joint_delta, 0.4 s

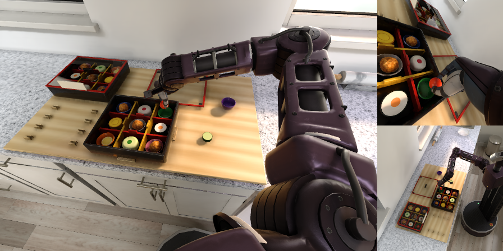R joints 101 54 -111 112 55 -61 74, 533 -194 1004, 0 0 -100, 100 -6 0, 12, tips 13 22 105, 12 56 105, 5 37 55, -9 35 49, -18 34 44. Torso joints 705. Base. Camera 115 -42 1420, 53 -32 -79, -52 -85 0

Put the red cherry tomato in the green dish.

R477500496496474513512488t501506498i501493498r500500500l500500500 B500500500
